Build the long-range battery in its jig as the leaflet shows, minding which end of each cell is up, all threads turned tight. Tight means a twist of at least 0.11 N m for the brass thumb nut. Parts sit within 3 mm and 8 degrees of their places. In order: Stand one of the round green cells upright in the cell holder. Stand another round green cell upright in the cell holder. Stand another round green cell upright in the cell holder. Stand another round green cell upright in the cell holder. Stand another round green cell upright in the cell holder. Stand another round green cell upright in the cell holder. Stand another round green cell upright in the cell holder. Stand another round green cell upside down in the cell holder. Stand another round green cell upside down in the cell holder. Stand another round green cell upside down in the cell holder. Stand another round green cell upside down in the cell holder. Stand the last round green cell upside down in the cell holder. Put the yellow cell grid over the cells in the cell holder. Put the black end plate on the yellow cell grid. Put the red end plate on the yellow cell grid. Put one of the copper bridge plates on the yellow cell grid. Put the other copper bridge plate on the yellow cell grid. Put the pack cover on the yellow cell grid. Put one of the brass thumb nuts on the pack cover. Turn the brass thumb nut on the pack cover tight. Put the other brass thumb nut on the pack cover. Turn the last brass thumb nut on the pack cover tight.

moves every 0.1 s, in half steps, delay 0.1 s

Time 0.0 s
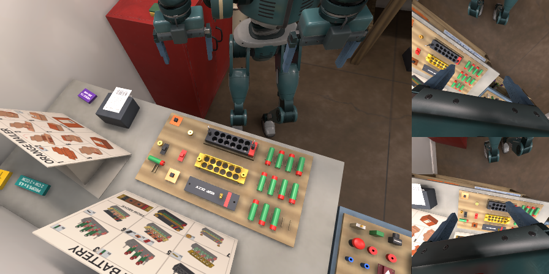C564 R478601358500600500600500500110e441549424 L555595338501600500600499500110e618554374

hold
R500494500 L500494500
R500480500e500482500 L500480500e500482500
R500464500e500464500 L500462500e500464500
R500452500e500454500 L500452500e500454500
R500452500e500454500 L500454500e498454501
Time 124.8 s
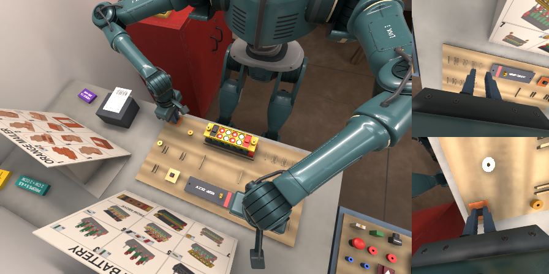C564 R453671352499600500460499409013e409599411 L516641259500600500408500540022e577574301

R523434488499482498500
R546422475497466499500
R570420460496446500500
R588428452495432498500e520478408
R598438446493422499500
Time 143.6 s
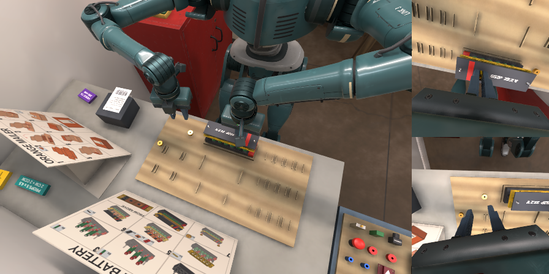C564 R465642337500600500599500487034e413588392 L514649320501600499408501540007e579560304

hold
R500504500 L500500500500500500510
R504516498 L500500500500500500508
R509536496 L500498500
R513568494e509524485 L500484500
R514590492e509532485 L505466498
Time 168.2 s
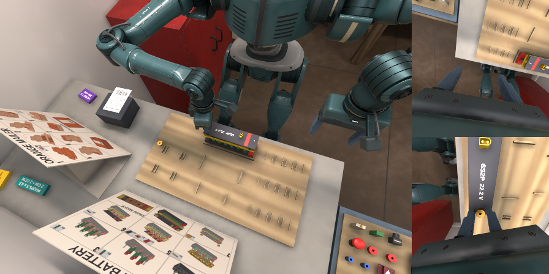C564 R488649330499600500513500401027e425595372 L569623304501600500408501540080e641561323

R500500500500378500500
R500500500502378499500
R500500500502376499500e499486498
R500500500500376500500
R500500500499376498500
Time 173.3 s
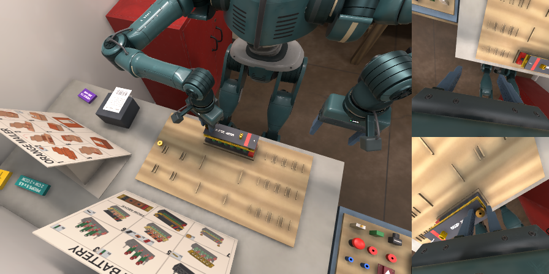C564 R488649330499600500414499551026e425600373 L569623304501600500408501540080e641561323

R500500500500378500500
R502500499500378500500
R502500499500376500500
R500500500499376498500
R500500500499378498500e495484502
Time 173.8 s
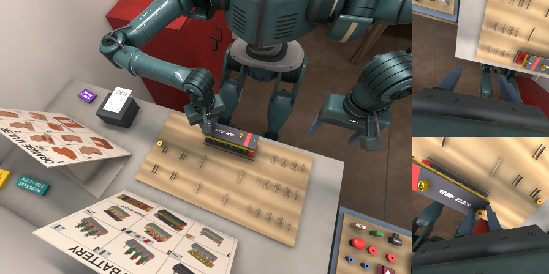C564 R488649330499600500416500445026e425598373 L569623304501600500408501540080e641561323

R500500500500378500500
R500498500500376500500
R500500500500376500500
R500500500499378498500
R500500500500378500500
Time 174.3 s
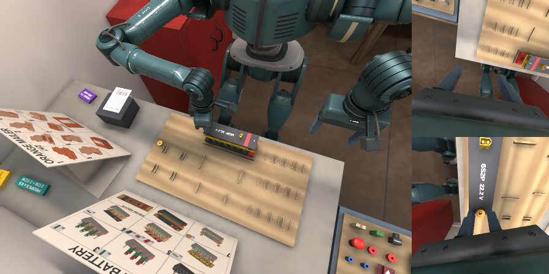C564 R488649330499600500513500401026e425595372 L569623304501600500408501540080e641561323

R500500500500376500500
R500500500500376500500
R500500500500378500500
R500500500500378500500e499484498
R500500500500376500500
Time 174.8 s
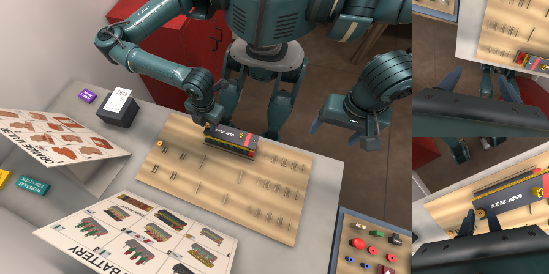C564 R488649330499600500595501468026e425593372 L569623305501600500408501540080e641561323

R500498500500380500500
R500500500502396499500
R500500500500416500473
R500500500500452500500
R500500500500482500500
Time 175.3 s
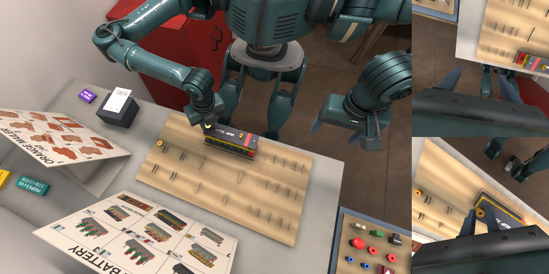C564 R488649330499600500588501548018e425591372 L569623304501600500408501540080e641561323

hold
hold
hold
R500500500500550500506
R500500500500600500500
R500500500500622500500
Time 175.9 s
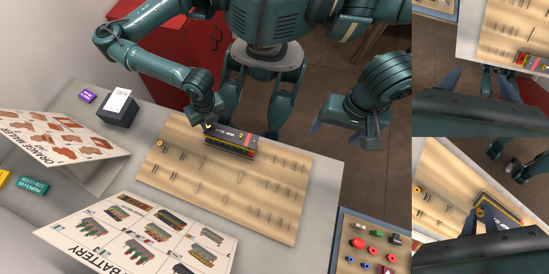C564 R488649330499600500596501528018e425592372 L569623304501600500408501540080e641561323

R500500500500622500500
R500500500500624500500
R500500500500624500500
R500500500500622500500
R500500500500622500500e500500500
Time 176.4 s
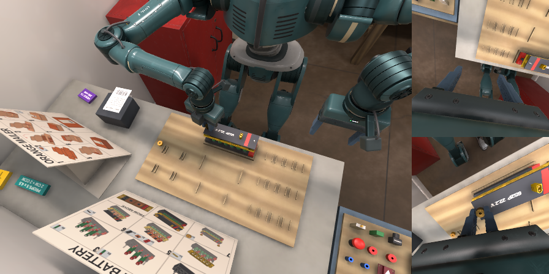C564 R488649330499600500567500426018e425594372 L569623304501600500408501540080e641561323

R500500500500624500500
R500500500500624500500
R500500500500622500500
R500500500502622499500
R500500500502624499500
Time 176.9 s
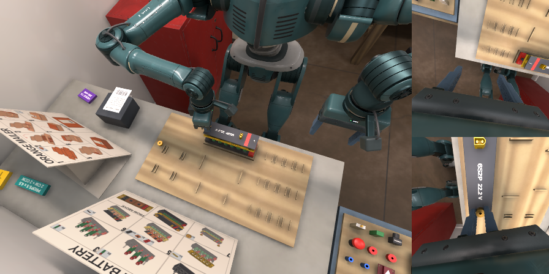C564 R488649330499600500463499407018e425596373 L569623304501600500408501540080e641561323

R500500500500624500500
R500500500501622502500
R500500500500624500500
R500500500500624500500
R500500500500624500500
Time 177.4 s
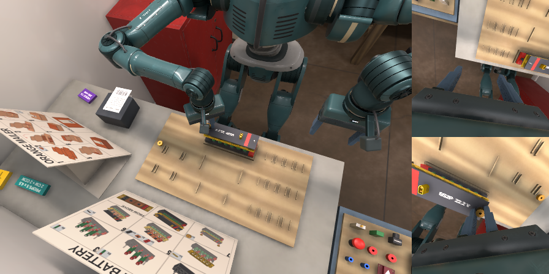C564 R488649330499600500400499494018e425599373 L569623304501600500408501540080e641561323

R500500500500622500500
R500500500500614500500
R500500500500574500500
hold
hold
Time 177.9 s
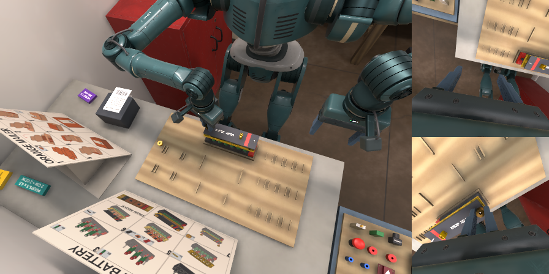C564 R488649330499600500431500572018e425601373 L569623304501600500408501540080e641561323

hold
R500500500502546499500e498496501
R500500500502584499500
R500500500500566500500
R500500500501526502506
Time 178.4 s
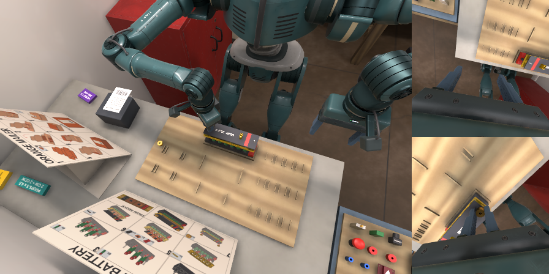C564 R488649330500600500461500592019e425601373 L569623304501600500408501540080e641561323

hold
hold
hold
hold
R500500500500500500510
R500500500500500500508
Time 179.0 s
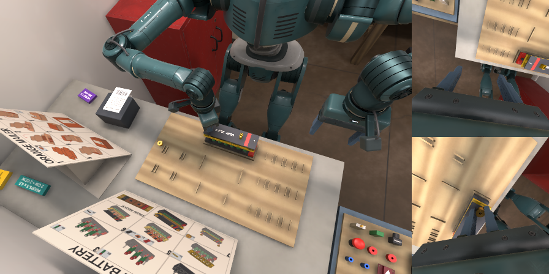C564 R488649330499600500466499594023e426601373 L569623305501600500408501540080e641561323

hold
hold
R498490501500498500500
R496472500500496500500
R481464497500480500500
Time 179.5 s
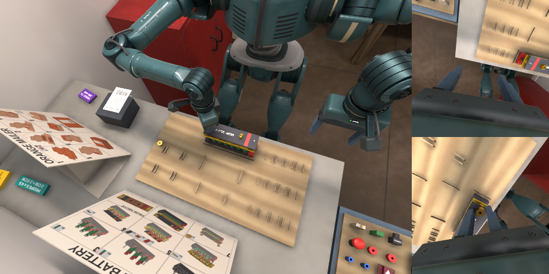C564 R488647330499600500465499594027e425600373 L569623304501600500408501540080e641561323

R457470497500454500500
R437486497499430498507
R426500496499418498500
R423510495500414500500
R422518493500414500500
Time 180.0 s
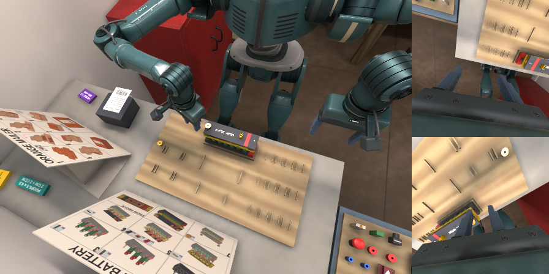C564 R472644329500600500418500557034e418597382 L569623305501600500408501540080e641561323

R422522493498414501500
R423526495498414501500
R423532495500414500500
R425538494500412500500
R425542494498416501500
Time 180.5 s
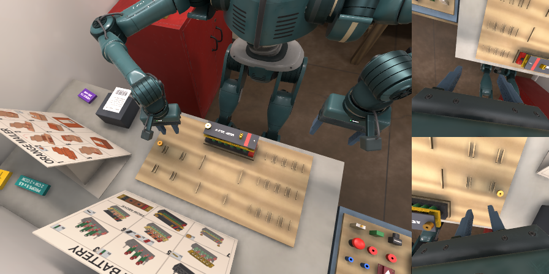C564 R452652327500600501402500482034e413598393 L569623304501600500408501540080e641561323

R432546495498422501500
R448546497500440500500
R466542498501462502500e499506507
R481530497499480503500e499500503
R493514499498492501500
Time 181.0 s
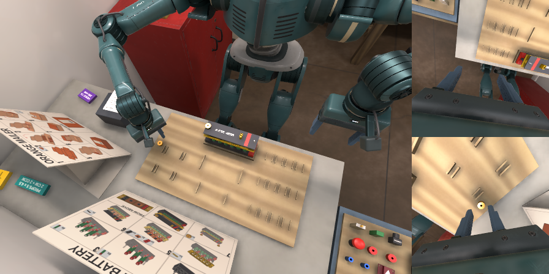C564 R439663326499600501420500440034e412599396 L569623304501600500408501540080e641561323

hold
hold
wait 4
R502510499
R504520500500498500500
R504528500
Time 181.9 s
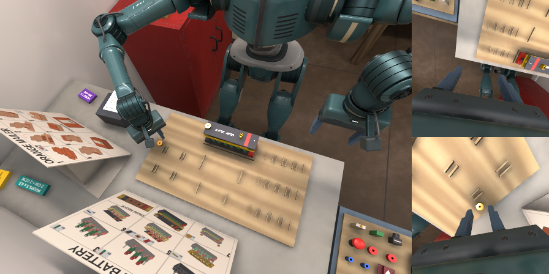C564 R440664326499600500421499439034e413600397 L569623305501600500408501540080e641561323

R500528500
R497526499
R500522500
R502514499
hold
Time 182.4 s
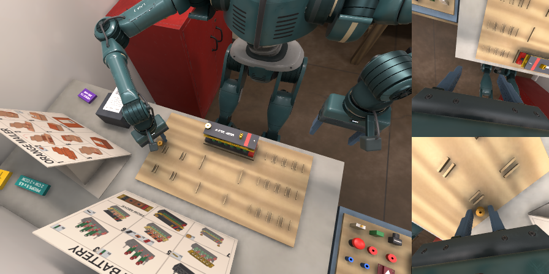C564 R440671326499600500421500438034e413602396 L569623304501600500408501540080e641561323

hold
R498500501500500500466
hold
hold
hold
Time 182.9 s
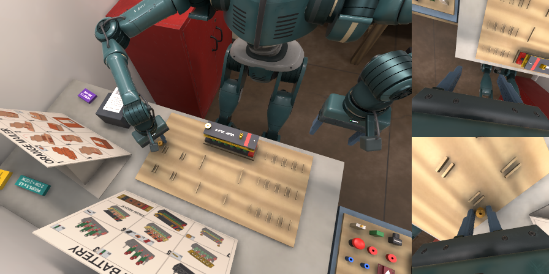C564 R440671326499600500421500438019e413602396 L569623304501600500408501540080e641561323

hold
hold
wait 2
R504482498500498500500
R510462498500492500500
R531448495500470500500
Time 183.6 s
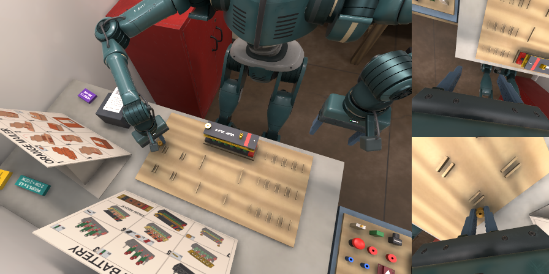C564 R440669326499600500422499437017e413601396 L569623304501600500408501540080e641561323

R552448494502444499500
R570452491500426500500
R580458489500418500500
R582462488500414500500
R582466488502414499500
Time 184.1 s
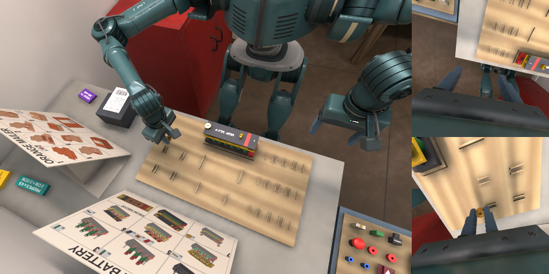C564 R456656324499600500469500405017e416598387 L569623305501600500408501540080e641561323

R582470488502414499500
R580472489500414500500e527482448
R580474489500414500500
R581474490500414500500
R581476490499414498500
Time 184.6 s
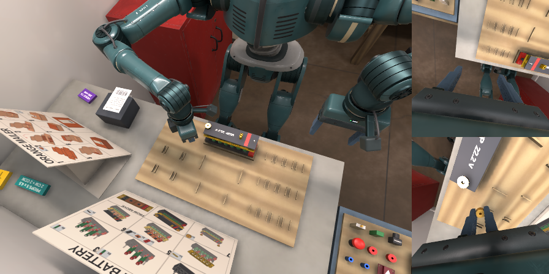C564 R478648321499600500546501411017e424594373 L569623305501600500408501540080e641561323

R580478489499414498500
R582480488499414498500
R582482488500414500500
R580484489500414500500
R580486489500414500500
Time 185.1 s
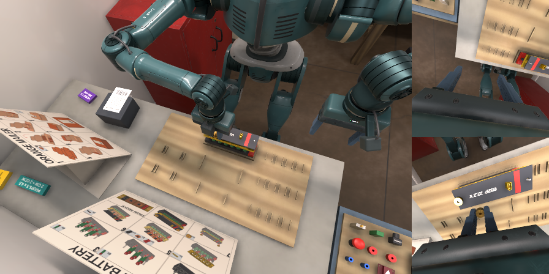C564 R499643318499600500596501471017e437591359 L569623304501600500408501540080e641561323

R580490489499414498500
R580494489499414498500
R577500490499418498500
R568508492498426501500
R547522492498450501500
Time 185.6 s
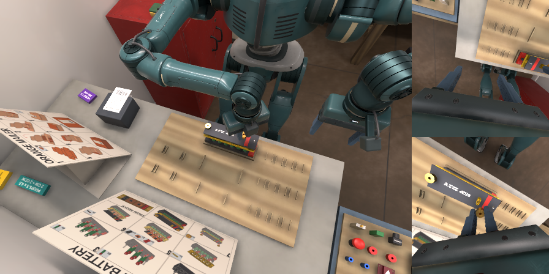C564 R520641316500600500589500545017e454590350 L569623304501600500408501540080e641561323

R524530496500472500500
R508520499499488498500
R502506499
R500500500
hold
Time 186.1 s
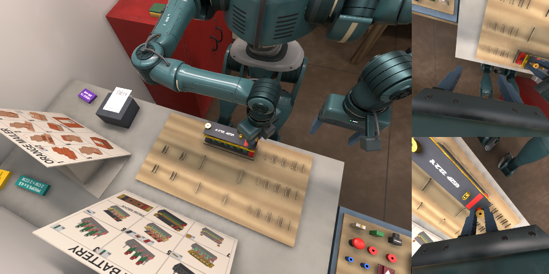C564 R525646315500600499579501562017e456592349 L569623305501600500408501540080e641561323

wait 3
R500506500501500502500
R500510500
R500510500
R500508500
R499504498
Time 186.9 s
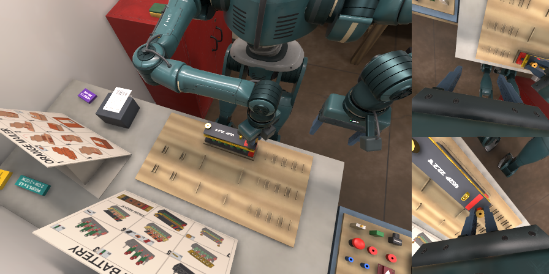C564 R525647315499600500579501561017e457593348 L569623304501600500408501540080e641561323

R498502496
R497500499
R497500503
R500500504
R503500503
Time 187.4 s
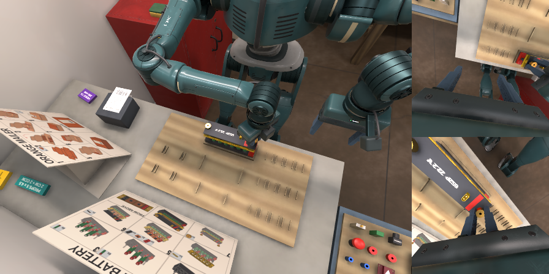C564 R525648315499600499579501561017e456593349 L569623304501600500408501540080e641561323

R504500500
R504500498
R501500497
R497502497
R497506499
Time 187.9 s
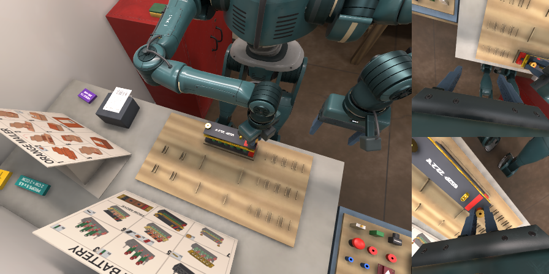C564 R525648315499600500579501562017e457593348 L569623305501600500408501540080e641561323

R501508502
R501506502
hold
hold
R500504500502532499500
R500504500500568500500
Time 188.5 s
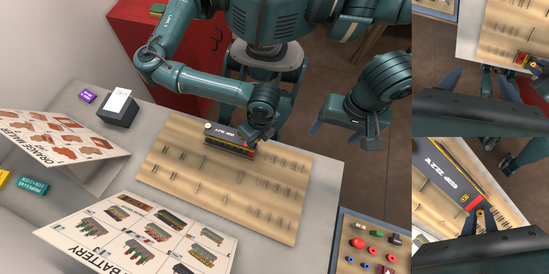C564 R525649315499600500580501560017e457594348 L569623305501600500408501540080e641561323

R500504500500596500500
R500504500500612500500
R500504500500622500500
R500504500500624500500
R500504500501624502500
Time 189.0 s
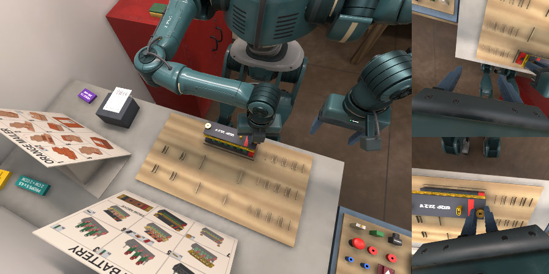C564 R525649315499600500595501470017e457595349 L569623305501600500408501540080e641561323

R500504500501624502500
R500504500500626500500
R500504500500624500500e502522504
R500504500501624502500
R500504500501624502500
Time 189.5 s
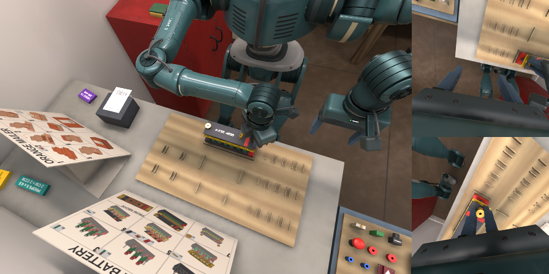C564 R525649315499600500515500401017e457599349 L569623305501600500408501540080e641561322

R500504500501624502500
R498504501501624502500
R498504501501626502500
R498504501501626502500
R498504501501624502500
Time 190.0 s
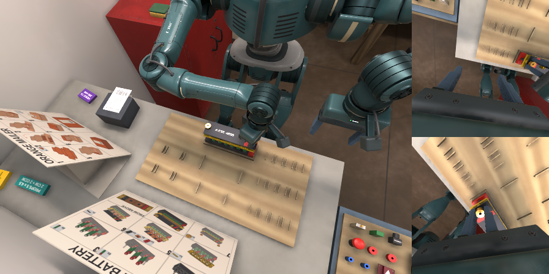C564 R525649315499600500417499444017e458602350 L569623305501600500408501540080e641561322

R498504501501624502500e506526504
R498504501501624502500e503510501
R498504501501626502500e499496498
R498504501501626502500
R498504501501624502500
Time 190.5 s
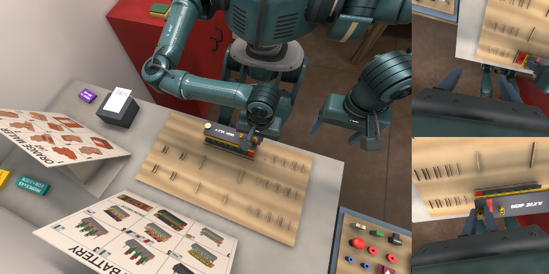C564 R525649315500600500413500550017e458604350 L569623305501600500408501540080e641561323

R498504501501624502500e502498499
R498504501501620502500
R498504501501608502500
R498504501503586501510
R498504501503550501500
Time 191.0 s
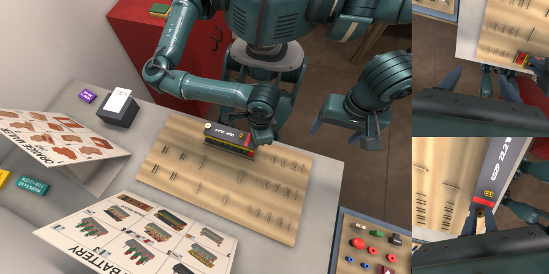C564 R525649315499600499499501600017e458606350 L569623305501600500408501540080e641561323

R500504500501520502500
hold
R501500502500494500500
R500500500500466500500
R500500500500436500500
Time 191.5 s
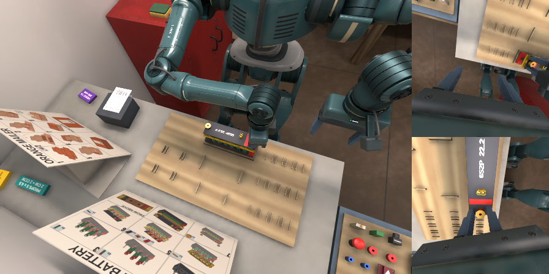C564 R525649315499600500510500599027e459606350 L569623304501600500408501540080e641561323

R500498500500408500500
R500498500501388497500
R500500500502378499500
R500500500500378500500
R500498500499378498500
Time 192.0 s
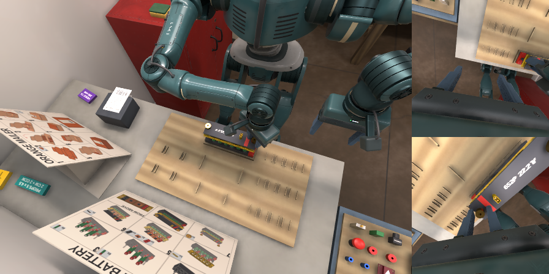C564 R525649315499600500426499568027e458601349 L569623304501600500408501540080e641561323

R500500500499378498500
R500500500500376500500
R500500500500376500500
R500500500502378499500
R500500500502378499500
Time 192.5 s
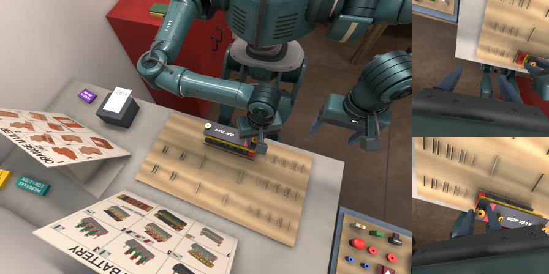C564 R525649315499600500407499463027e457597349 L569623304501600500408501540080e641561323

R500500500499376498500
R500500500499376498500
R500500500500378500500
R500500500500378500500
R500500500502376499500
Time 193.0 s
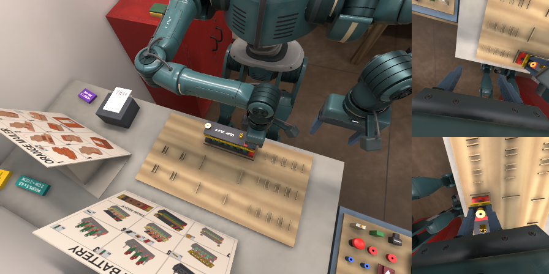C564 R525649315499600500493500400027e457594348 L569623305501600500408501540080e641561323

R500500500502376499500
R500498500499378498500
R500500500499378498500
R500500500500378500500
R500500500500376500500
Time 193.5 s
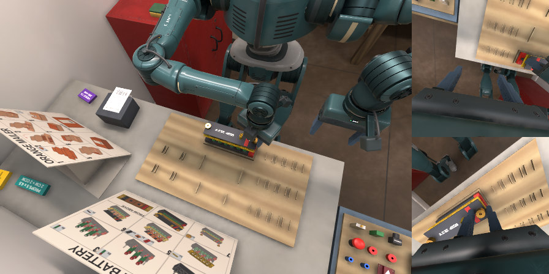C564 R525649315499600500586501450027e457592348 L569623305501600500408501540080e641561323

R500500500500376500500
R500500500500380500500
R502500499500396500500
R500500500500416500472
R500500500500452500500
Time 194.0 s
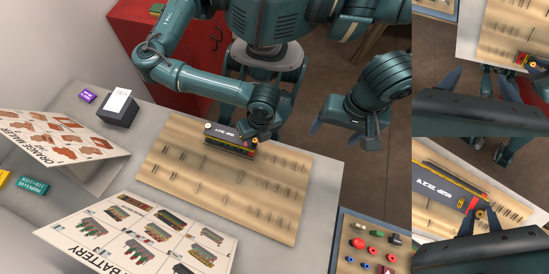C564 R525649315499600500588501548027e457591348 L569623304501600500408501540080e641561323

R500500500500482500500
hold
hold
hold
R500500500502532499500
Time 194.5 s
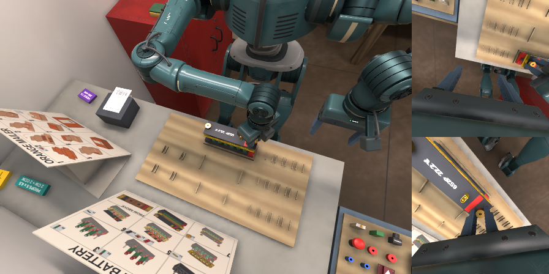C564 R525649315499600500580501560018e457591348 L569623304501600500408501540080e641561323

R500500500502568499500
R500500500500596500500
R500500500500612500500
R500500500500620500500
R500500500501622502500
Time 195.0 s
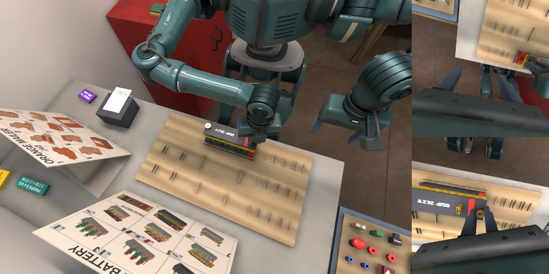C564 R525649315499600500598501480018e457592348 L569623304501600500408501540080e641561323

R500500500501624502500
R500500500500624500500e499514503
R500500500500622500500
R500500500501622502500
R500500500501624502500
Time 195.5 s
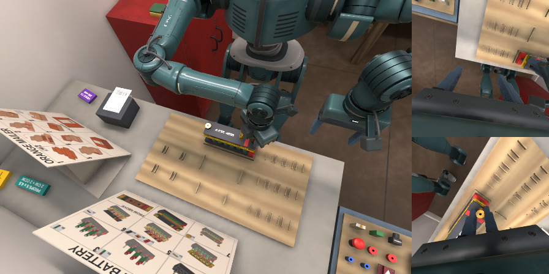C564 R525649315499600500525500403018e457594349 L569623304501600500408501540080e641560322

R500500500501624502500
R500500500500624500500
R500500500500622500500
R498500501501624502500
R498500501501624502500
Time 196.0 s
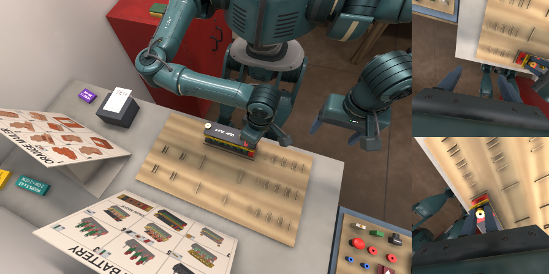C564 R525649315499600500423500436018e457596349 L569623304501600500408501540080e641560322

R498500501501622502500
R501500502499622503500
R501500502499622503500
R498500501501624502500e503520501
R498500501500624500500
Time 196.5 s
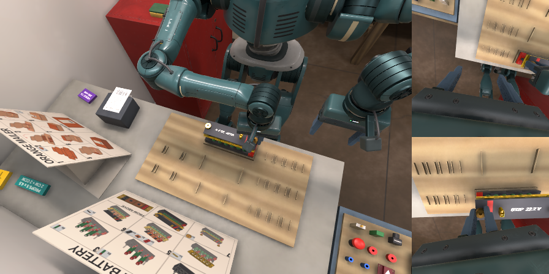C564 R525649315499600500409499541017e457600349 L569623304501600500408501540080e641561322

R498500501501622502500
R500500500501624502500
R500500500501620502500
R500500500501604502500
R500500500500584500510
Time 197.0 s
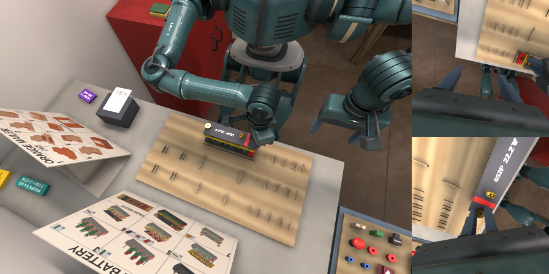C564 R525649315499600500492500600017e458604350 L569623304501600500408501540080e641561323

R500500500500550500500
hold
hold
R501500502500494500500
R501500502500468500500
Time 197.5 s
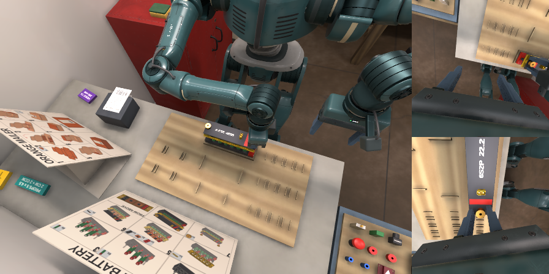C564 R525649315499600500513500599027e458605350 L569623304501600500408501540080e641561323

R500500500500436500500
R499500498500406500500
R500500500500388500500
R500498500500380500500
R500500500502376499500
